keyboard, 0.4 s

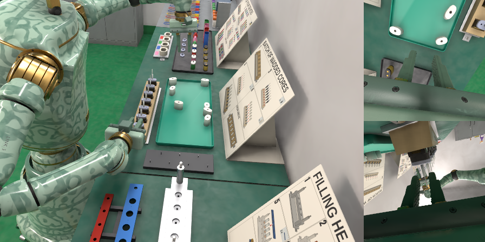R -117 587 761, 20 16 97, -98 -1 20, 18. L 37 509 1180, 8 99 -11, -100 8 0, 30. Base. Camera 678, 3 60 80, 100 -5 0

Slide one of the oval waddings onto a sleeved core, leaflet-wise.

R> d6 r47 s46 k6 j1
